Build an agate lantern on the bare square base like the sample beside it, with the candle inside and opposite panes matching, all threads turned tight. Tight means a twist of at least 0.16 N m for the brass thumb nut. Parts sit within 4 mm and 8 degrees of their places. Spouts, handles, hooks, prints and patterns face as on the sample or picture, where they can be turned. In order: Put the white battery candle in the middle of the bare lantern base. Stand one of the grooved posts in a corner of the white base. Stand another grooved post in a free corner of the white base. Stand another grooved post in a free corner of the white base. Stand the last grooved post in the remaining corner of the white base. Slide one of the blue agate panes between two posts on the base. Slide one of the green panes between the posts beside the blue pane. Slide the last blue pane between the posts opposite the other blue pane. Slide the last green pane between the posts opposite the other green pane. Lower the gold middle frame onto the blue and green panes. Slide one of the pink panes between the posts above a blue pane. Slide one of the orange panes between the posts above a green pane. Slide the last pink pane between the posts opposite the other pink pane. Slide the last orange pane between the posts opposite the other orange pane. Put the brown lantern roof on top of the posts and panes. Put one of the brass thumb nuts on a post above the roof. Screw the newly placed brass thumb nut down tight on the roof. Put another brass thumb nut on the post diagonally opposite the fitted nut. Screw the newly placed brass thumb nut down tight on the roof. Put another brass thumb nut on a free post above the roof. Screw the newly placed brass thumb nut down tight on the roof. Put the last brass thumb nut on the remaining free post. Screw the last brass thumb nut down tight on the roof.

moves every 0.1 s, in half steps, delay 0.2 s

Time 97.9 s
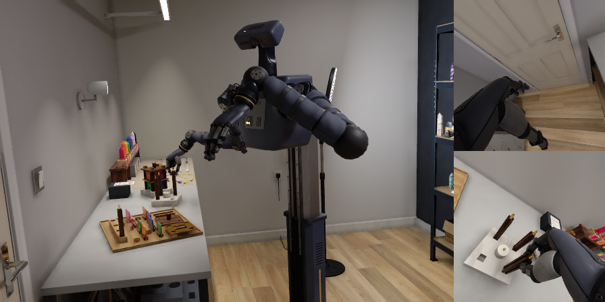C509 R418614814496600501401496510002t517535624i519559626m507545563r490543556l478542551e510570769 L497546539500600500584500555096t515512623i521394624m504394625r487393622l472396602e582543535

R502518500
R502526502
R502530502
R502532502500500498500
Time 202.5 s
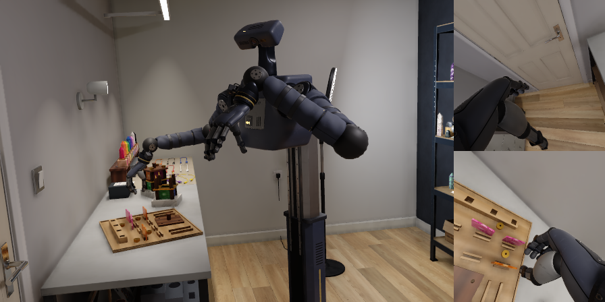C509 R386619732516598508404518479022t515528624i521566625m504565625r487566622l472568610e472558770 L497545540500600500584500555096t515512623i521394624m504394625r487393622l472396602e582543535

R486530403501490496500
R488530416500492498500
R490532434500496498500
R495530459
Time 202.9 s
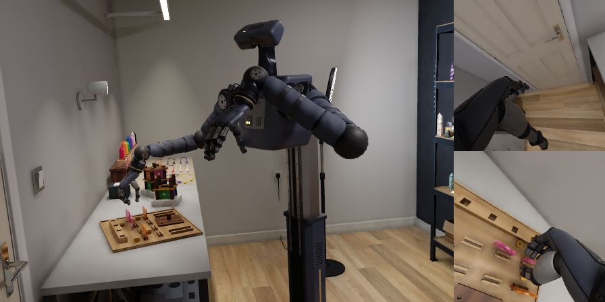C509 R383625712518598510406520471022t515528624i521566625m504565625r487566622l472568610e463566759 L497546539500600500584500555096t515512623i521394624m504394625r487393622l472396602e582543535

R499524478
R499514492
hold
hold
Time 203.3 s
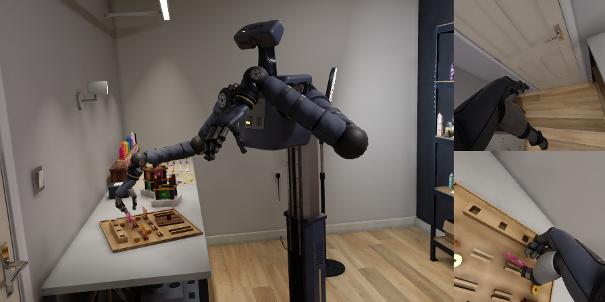C509 R382631705519598510407521471022t515528624i521566625m504565625r487566622l472568610e461570753 L497546539500600500584500555096t515512623i521394624m504394625r487393622l472396602e582543535

hold
hold
R502512502500498500500
R501524504498496502500
R500532502
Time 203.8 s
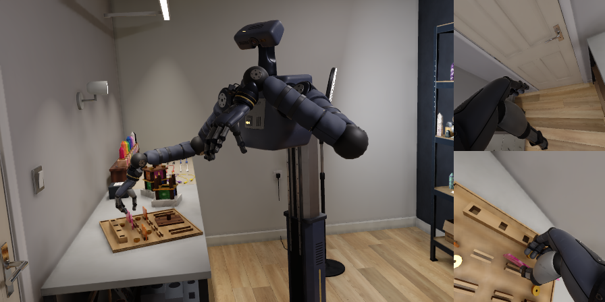C509 R382632706519598510407521470022t515528624i521566625m504565625r487566622l472568610e462570753 L497546539500600500584500555096t515512623i521394624m504394625r487393622l472396602e582543535

R500532502500500500500
R500526500
R500520498
hold
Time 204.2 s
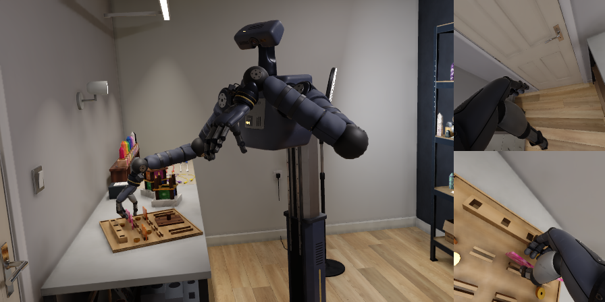C509 R382638706519598510407521469022t515528624i521566625m504565625r487566622l472568610e463573751 L497546540500600500584500555096t515512623i521394624m504394625r487393622l472396602e582543535

R500504500
hold
hold
Rt499504500i501498500m500497500r500502500l500502500
Rm500496499
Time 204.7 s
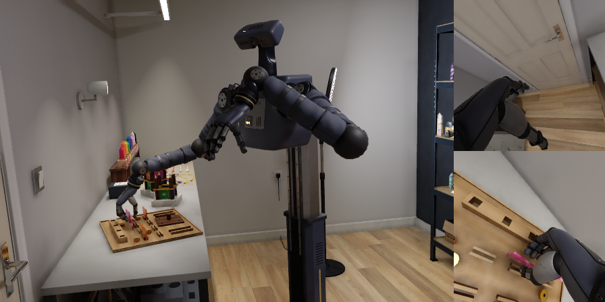C509 R382640706518598510407520470022t515528624i521566625m504565625r487566622l472568610e463573751 L497546540500600500584500555096t515512623i521394624m504394625r487393622l472396602e582543535

Rt499505500i501497500m500496499
Rt500505500i500497500m500496499
Rt501505500i500497500m500496499
Ri500496500m500496499
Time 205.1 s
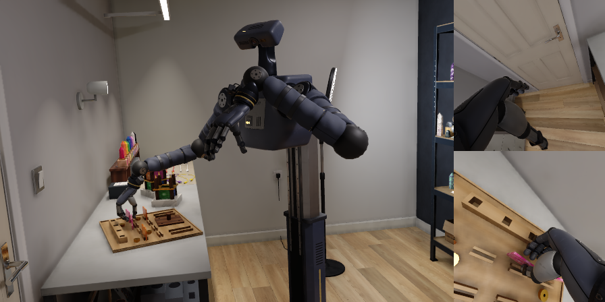C509 R382640706518598510407521470013t514533624i522563625m504561624r487568622l472570610e463573751 L497546539500600500584500555096t515512623i521394624m504394625r487393622l472396602e582543535

Ri500496499m500496499
Ri500495499m500496499
Ri499495499m500496499
Ri499496499m500496499
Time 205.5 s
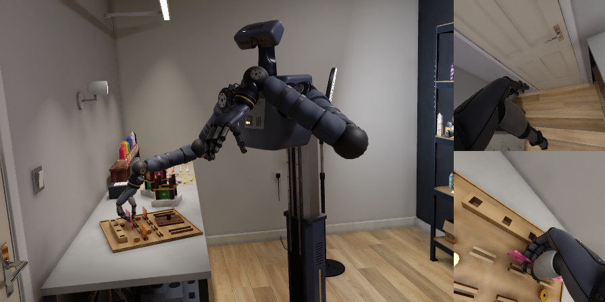C509 R382640706518598510407521470005t515537624i522558625m504556623r487568622l472570610e463573751 L497546539500600500584500555096t515512623i521394624m504394625r487393622l472396602e582543535

Ri499495498m500496498
Ri500495498m501496498
R500498500t499501499i500495498m501495497
R500492500i500495498
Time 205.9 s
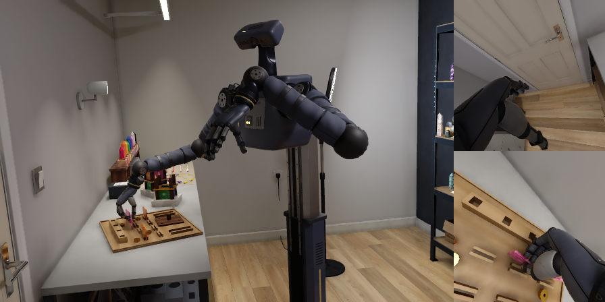C509 R382640706518598510407521470003t515535625i521554623m504552622r487568622l472570610e463573751 L497546539500600500584500555096t515512623i521394624m504394625r487393622l472396602e582543535

R500482500i500495498m500496498
R500472500t499506498m500496498
R501460504t500509498i499496498
R504446519
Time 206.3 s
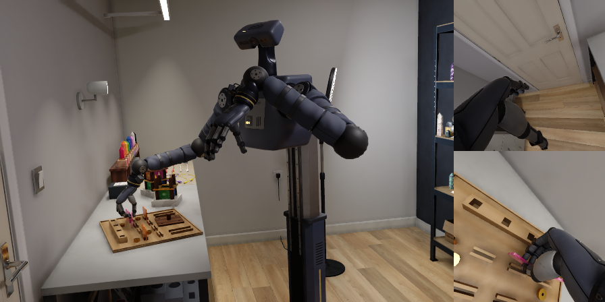C509 R382636706518598510407520470002t515534625i521551622m505550620r487568622l472570610e462572752 L497546539500600500584500555096t515512623i521394624m504394625r487393622l472396602e582543535

R505438539500502500500
R510440566500504498500
R513446586498506498500
R514454597498508498500
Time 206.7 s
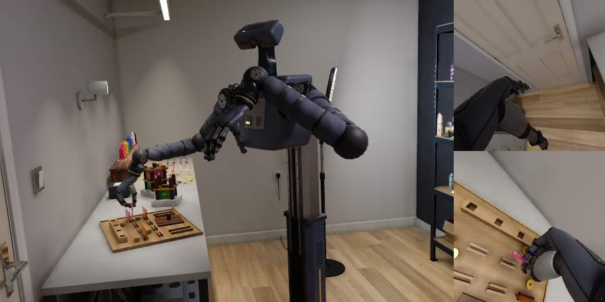C509 R383624714519598510407521471001t515535625i520551622m505550621r487568622l472570610e464564761 L497546539500600500584500555096t515512623i521394624m504394625r487393622l472396602e582543535

R514458599500510498500
R514460597500512498500
R514462599500512498500
R513462600500512498500
